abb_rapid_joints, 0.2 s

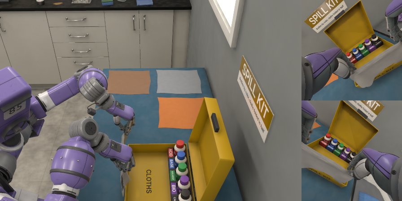R joints 142 37 -70 110 75 -102 68, 534 -91 1013, 0 0 -100, 100 -1 0, 0, tips 15 44 123, 24 55 125, 6 55 124, -10 43 56. L joints 141 37 -70 110 -106 102 -112, 534 91 1013, 1 1 -100, -100 0 -1, 0, tips 14 -47 121, 23 -53 126, 3 -47 123, -12 -47 122. Torso joints 247. Base. Camera 626 -761 1838, 1 78 -62, 100 -1 0
T_ROB_R: MoveAbsJ [141.5,36.8,-70.1,109.5,74.7,-101.5,68.4], vmax, fine, tool0;
T_ROB_R: g_MoveTo 0.0;
T_ROB_R: Set_thumb [14.7,43.6,122.6];
T_ROB_R: Set_index [24.1,55.0,125.0];
T_ROB_R: Set_middle [6.2,55.5,124.4];
T_ROB_R: Set_ring [-9.9,43.0,56.0];
T_ROB_L: MoveAbsJ [141.0,36.9,-69.5,110.1,-106.0,101.6,-112.2], vmax, fine, tool0;
T_ROB_L: g_MoveTo 0.0;
T_ROB_L: Set_thumb [14.3,-47.4,121.1];
T_ROB_L: Set_index [22.9,-52.5,126.4];
T_ROB_L: Set_middle [3.3,-46.6,123.1];
T_ROB_L: Set_ring [-12.4,-47.2,122.0];
Set_torso [246.7];
Set_base [0.0,0.0,0.0];

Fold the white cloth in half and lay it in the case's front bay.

T_ROB_R: MoveAbsJ [140.7,37.7,-69.8,113.2,74.9,-101.8,70.7], vmax, fine, tool0;
T_ROB_R: g_MoveTo 0.3;
T_ROB_R: Set_thumb [16.9,59.9,115.6];
T_ROB_R: Set_index [21.7,45.6,121.1];
T_ROB_R: Set_middle [5.6,47.3,120.3];
T_ROB_R: Set_ring [-9.9,43.1,55.9];
T_ROB_L: MoveAbsJ [140.2,38.2,-69.3,113.8,-105.6,102.1,-109.8], vmax, fine, tool0;
T_ROB_L: Set_thumb [19.5,-71.8,107.3];
T_ROB_L: Set_index [18.0,-27.4,113.9];
T_ROB_L: Set_middle [4.5,-41.0,120.0];
T_ROB_L: Set_ring [-12.4,-47.8,122.0];
Set_base [0.0,0.2,0.0];
